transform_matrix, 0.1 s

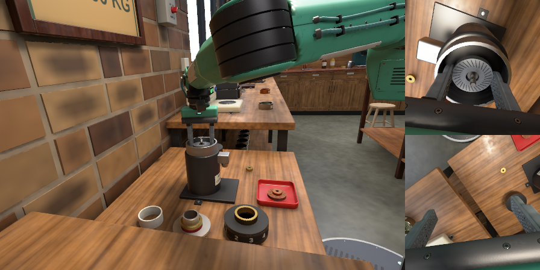R 424 20 467, 0 0 -100, 0 100 0, 110. L 547 375 176, 1 0 -100, 85 52 1, 56. Camera 119 901 429, 59 -74 -32, -79 -61 -6
right matrix: -1.000 0.000 -0.003 0.424 0.000 1.000 -0.002 0.020 0.003 -0.002 -1.000 0.467; gripper: 0.110
left matrix: -0.522 0.853 0.011 0.547 0.853 0.522 -0.002 0.375 -0.007 0.009 -1.000 0.176; gripper: 0.056

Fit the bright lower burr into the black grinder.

right matrix: -1.000 0.000 -0.002 0.423 0.000 1.000 0.000 0.020 0.002 0.000 -1.000 0.467
left matrix: -0.521 0.854 0.005 0.548 0.854 0.521 0.000 0.373 -0.003 0.004 -1.000 0.175; gripper: 0.046
